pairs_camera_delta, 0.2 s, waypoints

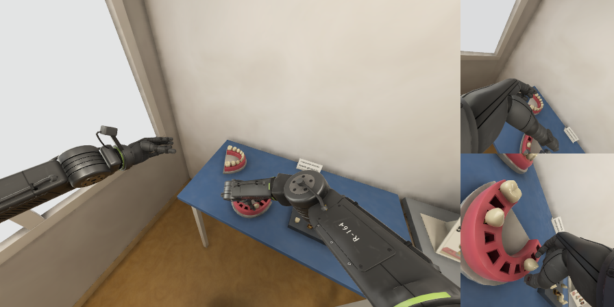R 121 234 743, 38 83 41, 56 -55 61, 22, tips 12 15 105, 12 63 105, 6 36 61, -8 34 52, -18 33 48. L -179 -24 489, 91 -2 41, 39 37 -84, 81, tips 13 10 103, 18 -89 104, 3 -89 105, -11 -90 102, -24 -88 86. Base. Camera 739, 0 -74 -67

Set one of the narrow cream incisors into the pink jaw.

R: position x=+10 y=-16 z=-20 grip=+1 thumb thumb_x=+0 thumb_y=-1 thumb_z=+0 index index_x=+0 index_y=+1 index_z=+0 middle middle_x=+0 middle_y=+0 middle_z=+1 ring ring_x=+0 ring_y=+0 ring_z=+1 little little_x=+0 little_y=+0 little_z=+0 | L: position x=+0 y=+0 z=+0 | base forward=+0 left=+0 turn_left=+0.0
